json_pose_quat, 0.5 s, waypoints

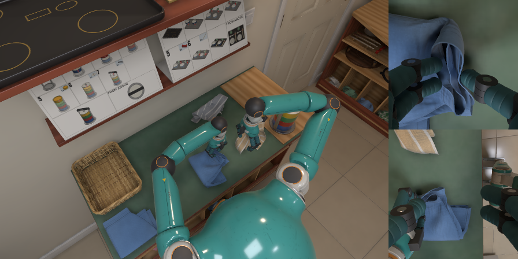R 339 -251 204, 0 -1 -100, -100 1 0, 55, tips 0 -37 145, 12 35 146, -12 36 146. L 435 -173 44, 1 0 -100, 0 -100 0, 18, tips 0 16 142, 12 -19 144, -12 -19 145. Base. Camera -32 229 1148, 48 -29 -83, -55 -84 -3
{"right": {"position": [0.339, -0.251, 0.204], "rotation": [0.001, 0.705, -0.709, 0.003], "gripper": 0.055, "thumb": [0.000, -0.037, 0.145], "index": [0.012, 0.035, 0.146], "middle": [-0.012, 0.036, 0.146]}, "left": {"position": [0.435, -0.173, 0.044], "rotation": [0.001, 1.000, 0.000, 0.003], "gripper": 0.018, "thumb": [0.000, 0.016, 0.142], "index": [0.012, -0.019, 0.144], "middle": [-0.012, -0.019, 0.145]}, "base": [0.000, 0.000, 0.000]}

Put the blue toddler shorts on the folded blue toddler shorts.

{"left": {"position": [0.434, -0.166, 0.087], "rotation": [0.002, 1.000, 0.000, 0.002], "gripper": 0.060, "thumb": [0.000, 0.040, 0.145], "index": [0.012, -0.040, 0.146], "middle": [-0.012, -0.040, 0.147]}}
